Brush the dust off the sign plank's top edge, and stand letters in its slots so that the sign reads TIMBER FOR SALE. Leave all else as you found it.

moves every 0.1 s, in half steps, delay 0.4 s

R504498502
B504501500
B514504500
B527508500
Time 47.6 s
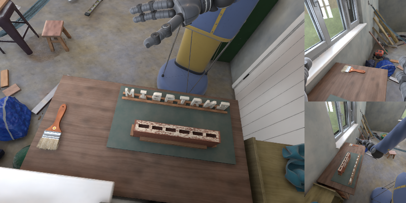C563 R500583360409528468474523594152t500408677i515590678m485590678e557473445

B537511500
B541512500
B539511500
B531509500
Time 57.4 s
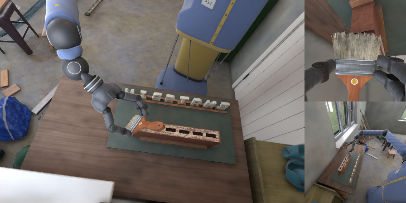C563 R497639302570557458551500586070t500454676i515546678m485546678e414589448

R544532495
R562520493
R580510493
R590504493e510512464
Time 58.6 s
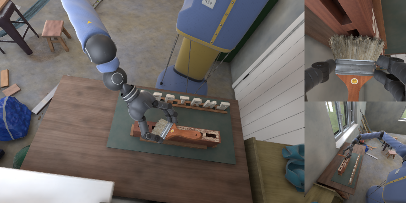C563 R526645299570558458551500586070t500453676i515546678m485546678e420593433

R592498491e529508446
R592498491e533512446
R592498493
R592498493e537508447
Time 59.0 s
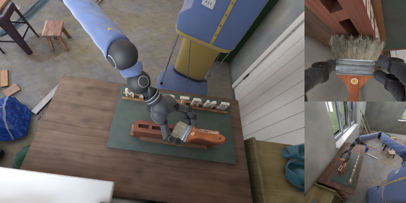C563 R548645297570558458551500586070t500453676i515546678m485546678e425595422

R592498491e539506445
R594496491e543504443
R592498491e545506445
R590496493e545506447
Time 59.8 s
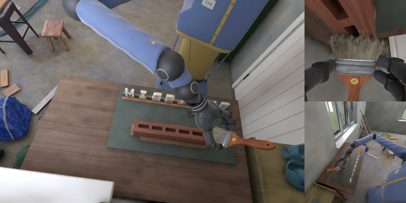C563 R584645293570558458551500586070t500453676i515546678m485546678e443595398

hold
hold
R502476500
R498452500
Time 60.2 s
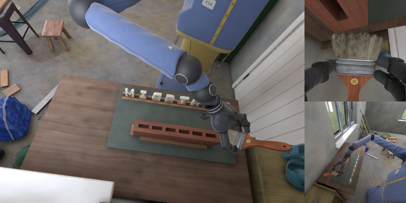C563 R597645292570558458551500586070t500453676i515546678m485546678e450595390

R472434502502492504500
R440432501504484508500
R406452501506478514500e474430534
R386482500508472518500e478434532
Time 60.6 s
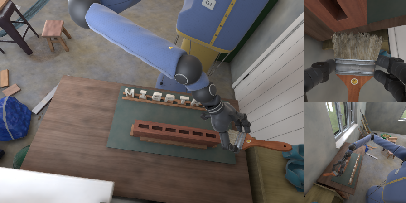C563 R598644292570558458551500586070t500453676i515546678m485546678e450595390

R376498500510470520500e484436528
R374502500508470520500e494440520
R374500500506470520500e504430514
R374500502506468522500
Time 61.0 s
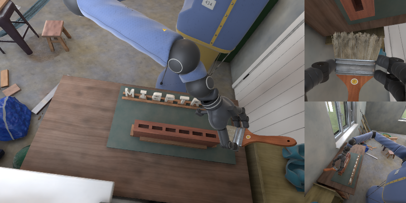C563 R586632292570562466543501590070t500453676i515546678m485546678e446583395

R376502502504466522500
R376504502504466524500
R374504502502466524500
R376502504500464524500
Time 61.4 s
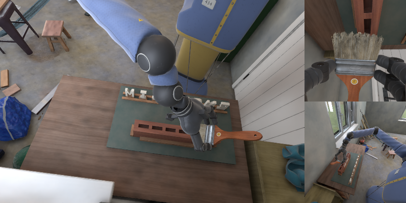C563 R559633292567573484522501598070t500453676i515546678m485546678e444570400

R376506504500464524500
R376506504498462524500e576416471
R376506502496460524500e580422469
R376506504494460524500e580434467
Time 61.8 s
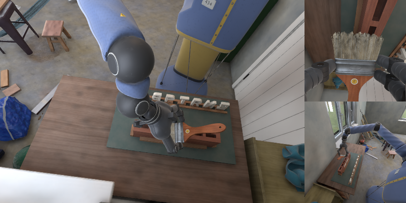C563 R532634293557582501498501600070t500453676i515546678m485546678e449553400

R376508504494458522500e568462467
R376510506492458522500e556480467
R376512504490456522500e538496473
R378512506488454520500e524500480
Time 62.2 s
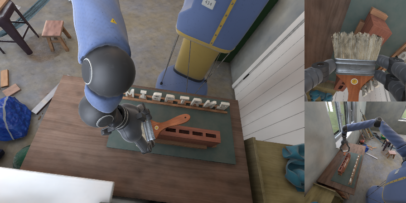C563 R506637294543590512471501596070t500453676i515546678m485546678e462537397

R378514508488454520500e506510488
R376514508486454518500e488516496
R376520508486454516500e470528506
R378526508486454514500e454542511
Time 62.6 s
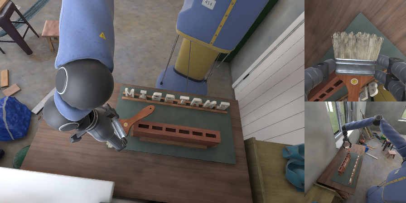C563 R479640294526595516444502583070t500453676i515546678m485546678e471531393

R380538508486456512500e446552515
R382546506486458510500e446556515
R390558506488460508500e450562511
R396566507490462506500e454572505
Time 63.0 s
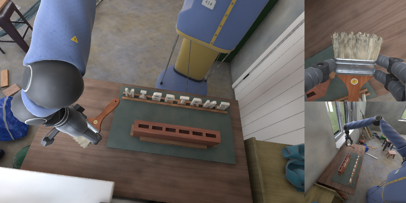C563 R453644295511599512420502559070t500453676i515546678m485546678e468532394

R404578507492466504500
R414584507494472504500
R436572505496480504500
R458558503498486502500
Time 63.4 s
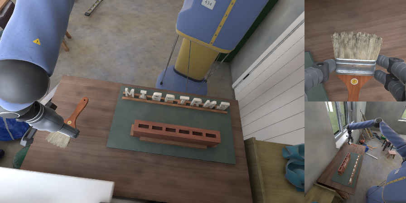C563 R428654296503600504405501532070t500453676i515546678m485546678e457542398

R480542502500492502500
R492530502
R502514502
hold
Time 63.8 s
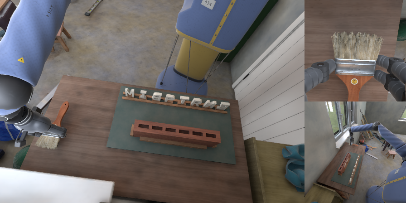C563 R410671297501600500401501512070t500453676i515546678m485546678e451554398

hold
R502496500
hold
Rt500516497i500488499m500487498
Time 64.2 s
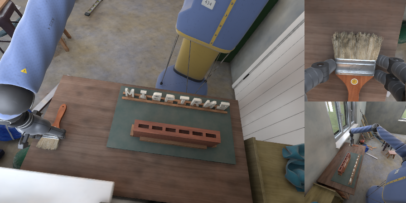C563 R407678297501600501400501509070t500453676i515546678m485546678e450559397

Rt500506500i500496500m500496500
Rt500499500i500501500m500501500
Rt500498500i500502500m500502500
Rt500497500i500503500m500503500
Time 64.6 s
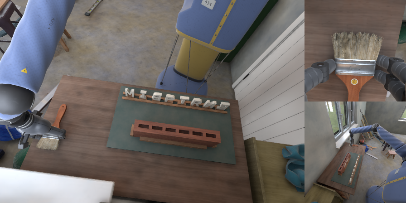C563 R407678297501600500400500509070t500453676i515546678m485546678e450559396

Rt500496500i500504500m500504500
Rt500495500i500504500m500504500
Rt500497500
Rm500501500
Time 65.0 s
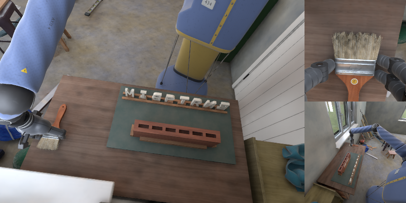C563 R407678297500600500400500509074t500451677i515548678m485548678e450559396

hold
R502494502
R502478502
R506454502t500504500i500496500m500496500
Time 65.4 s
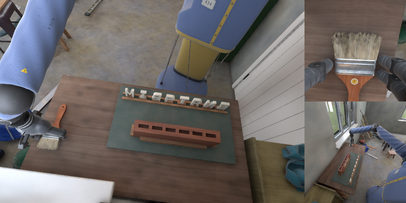C563 R407678297500600500400500509081t500447677i515551678m485551678e450559396

R522424506498504500500t500512500i500488500m500488500
R540406513500510500500t500512500m500488500
R558398519500516500500t500512500i500488500m500488500
R574406521500520500500t500512500i500488500m500488500
R590420523502524500500t500512500i500488500m500488500
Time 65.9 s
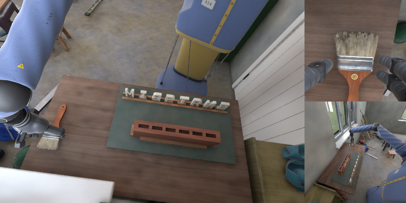C563 R407672297500600500400500509079t500448677i515550678m485550678e451556397

R600434525502528498500t500512500i500488500m500488500
R608450529502530498500t500511500i500488500m500488500
R614464532500532498500t500505499i500496499m500496499
R620480532500532498500t500503500i500497500m500497500
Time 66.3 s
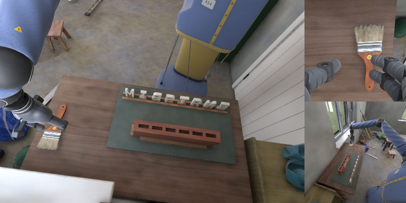C563 R420652301500600499402500521049t500464677i515536678m485535678e450542406

R622490532502532498500t500505499i500497499m500497499
R622498532502534498500t500512497i500491498m500491498
R622500532502534498500t500502500i500499500m500499500
R622502534500534498500t500506498i500494499m500494499
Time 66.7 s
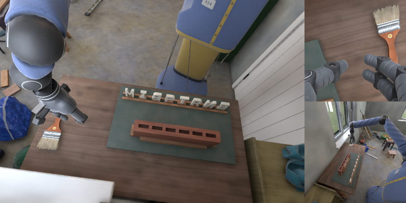C563 R443643307500600499409500542027t500475676i515524678m485524678e448533414

R622500532500532498500t500494501i500502501m500502501
R624500532500532498500t500495501e514492488
R624502532502534498500i500503501m500503501e530472484
R626502532502534498500t500498501e528478480
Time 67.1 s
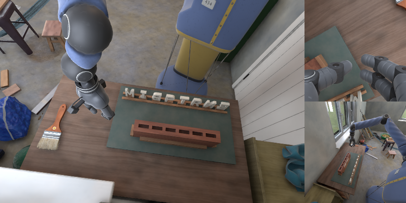C563 R465642313499600499420500560014t500483675i515519677m485519677e446532418

R622504532500534498500e518500476
R620506532500534498500e516510470
R620508532502534498500e518512466
R622508532502534498500e525512460
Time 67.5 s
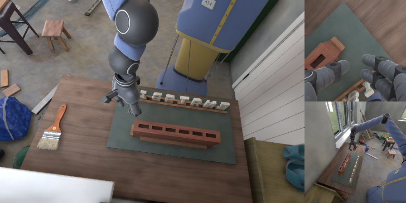C563 R493643320499600499440500580021t500477676i515521678m485521678e449529417

R622510532500534498500e527514458
R622512532500534498500e531514454
R620512532500534498500e537514451
R620516532500534498500e543516447
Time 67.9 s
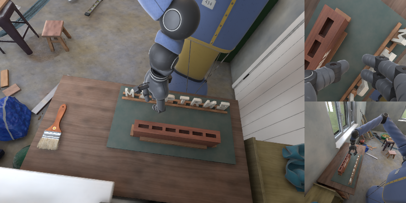C563 R517644327499600500461500592021t500477676i515521678m485521678e454528411

R620518532500532498500e547518447
R616522532502530498500e551520445
R606524529502526498500
R582522523500520498500
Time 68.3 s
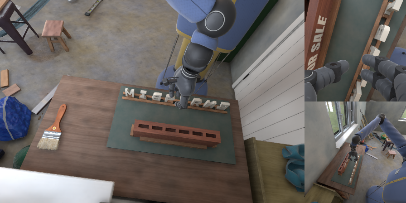C563 R542647334499600499485500599021t500477676i515521678m485521678e462530401

R556516515500512498500
R528508508
hold
hold
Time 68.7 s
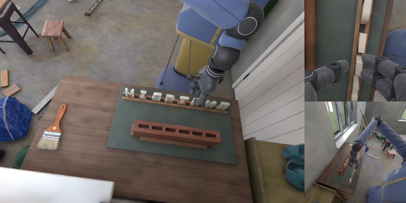C563 R565652340499600500506500600021t500477676i515521678m485521678e474533389

R502498502
R502502502
R500514502
R498526500498502500500
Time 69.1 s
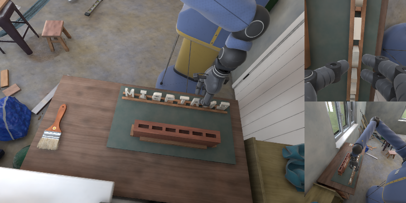C563 R570654341500600500510500600021t500477676i515521678m485521678e478535385

R498534500
R500532502t500504500i500496500m500496500
R502520502
Rt500505500i500496500m500495500
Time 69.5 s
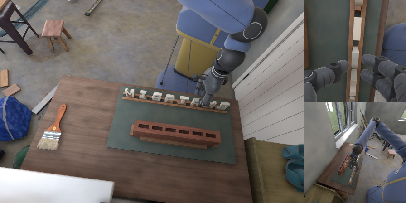C563 R570656342500600500510500600021t500477676i515521678m485521678e477536385

Rt500505500i500496500m500495500
Rt500504500i500496500m500495500
Rt500499500i500495500m500499500
Rt500503499i500498499m500498499
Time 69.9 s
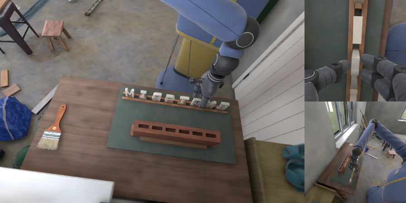C563 R569662341500600500510500599015t500480676i515518678m485518678e477540383

Rt500510496i500494497m500494497
Rt500516493i500492496m500490496
Rt500516493i500490496m500489496
R502496500i500489496m500488496
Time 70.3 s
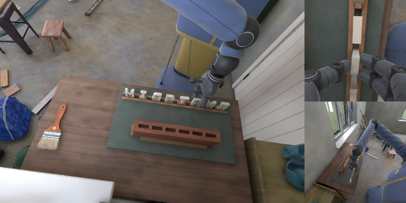C563 R569662342500600500510500599012t500481677i515516678m485516678e477540383

R502478500
R502454500500504500500e504472514
R500422494500518500500e502454524
R496400486500536500500
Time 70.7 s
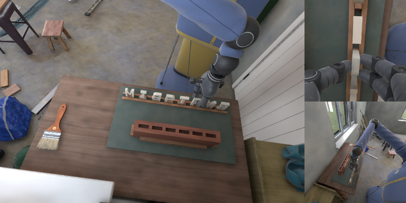C563 R569662342500600500510500599009t500484676i515516678m485515678e477540383

R480400476500560500500
R462420469502580500500e486468532
R447446463502594500500e499440544
R437468461502602500500e497444544
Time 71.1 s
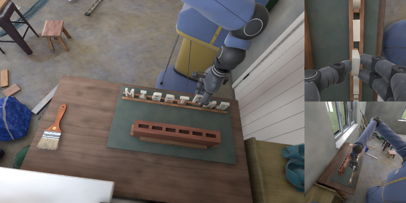C563 R569653341500600500516500599008t500484676i515516678m485515678e477534386

R433482463500604500500e489464538
R429492463500606500500e478488528
R427494461500606500500e470510518
R427496461498606500500e466520514
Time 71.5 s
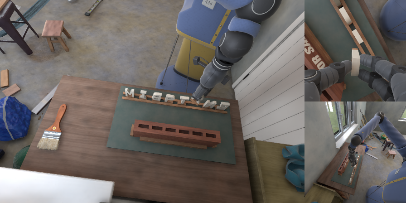C563 R560635334500600500571499570008t500484676i515516678m485515678e475524394

R429496463498604500500e476504518
R431494463498604500500e478504516
R433492463498606500500e472520510
R429496461498606500500e478516508
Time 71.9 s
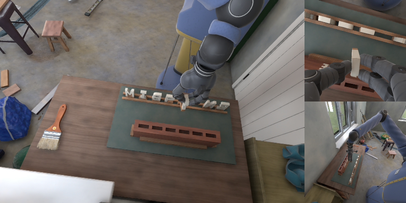C563 R544634325502600500600498499008t500484676i515515678m485515678e471520401

R425496459498602500500e488504508
R425496457498598500500e488510504
R425500457498588502500e484524496
R427506459498576502500e500508494
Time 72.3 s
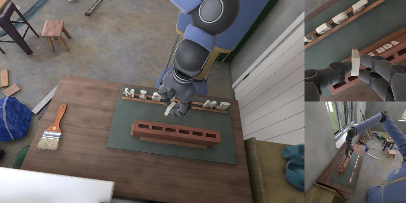C563 R529633317502600499571498430008t500484676i515516678m485515678e466522404

R446514469498554502500e504502494
R470520482498530502500e502510490
R490514494498512502500
R498504498
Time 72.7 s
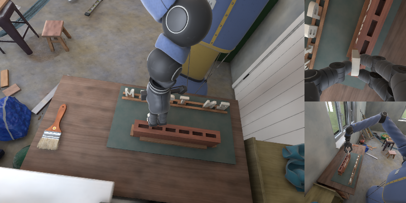C563 R512633307501600497511497401008t500484676i515516678m485515678e463524405

hold
hold
hold
R506498504
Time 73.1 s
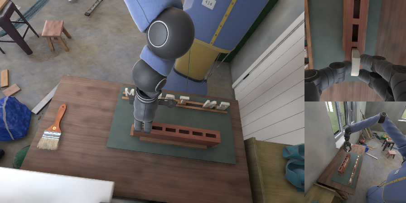C563 R506637304500600497490497401008t500484676i515515678m485515678e463525404

R510498506498500502500
R508502504
R504506502
R502510500
R502510502
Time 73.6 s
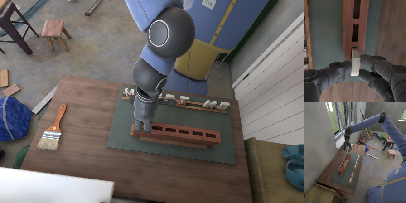C563 R506637304500600497490497401008t500484676i515515678m485515678e463525404

R504510502
R504508502
R504508500
R502508500
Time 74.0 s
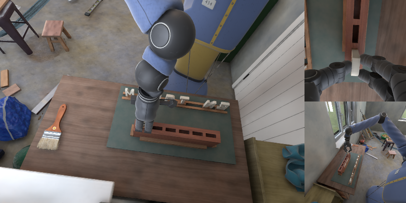C563 R506639304499600496490496401008t500484676i515515678m485515678e462526404

R502506500m500487495
R502502502
hold
hold
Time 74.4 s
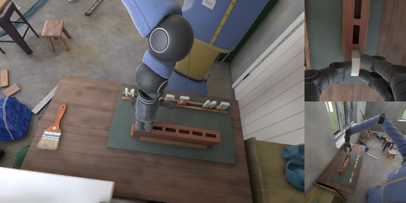C563 R507642304499600496490496401008t500484676i515515678m485515678e462527403

hold
Rt500507497i500495498m500494497
Rt500499500i500499500m500499500
Rt500498500i500501500m500502500
Rt500497500i500503500m500503500
Rt500497500i500504500m500504500
Rt500497500i500504500m500504500
